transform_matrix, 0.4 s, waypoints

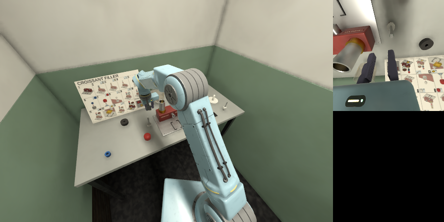R 520 354 156, 0 -1 -100, -59 81 0, 30. Base. Head 5 45. Camera 21 191 647, 70 6 -71, 8 -100 0
matrix: -0.811 -0.585 -0.004 0.520 -0.585 0.811 -0.007 0.354 0.008 -0.003 -1.000 0.156; gripper: 0.030
base: 0.000 0.000 0.000
head: 0.084 0.789

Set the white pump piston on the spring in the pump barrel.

matrix: -0.781 -0.625 0.005 0.502 -0.625 0.780 -0.005 0.364 0.000 -0.007 -1.000 0.098
head: 0.083 0.789
